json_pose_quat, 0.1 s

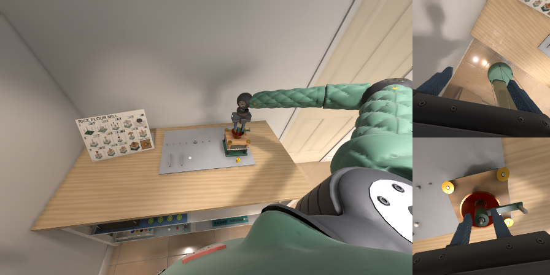R 654 -533 208, 0 0 -100, -37 -93 0, 38. L 588 555 633, 0 0 -100, 0 -100 0, 110. Base. Head -26 45. Camera 134 -36 812, 63 -31 -71, -44 -90 0
{"right": {"position": [0.654, -0.533, 0.208], "rotation": [0.000, 0.982, -0.190, -0.001], "gripper": 0.038}, "left": {"position": [0.588, 0.555, 0.633], "rotation": [0.000, -1.000, 0.000, 0.001], "gripper": 0.110}, "base": [0.000, 0.000, 0.000], "head": [-0.457, 0.779]}

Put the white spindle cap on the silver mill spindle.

{"right": {"position": [0.655, -0.533, 0.215]}, "left": {"position": [0.589, 0.555, 0.633], "rotation": [-0.001, -1.000, 0.000, 0.001]}}
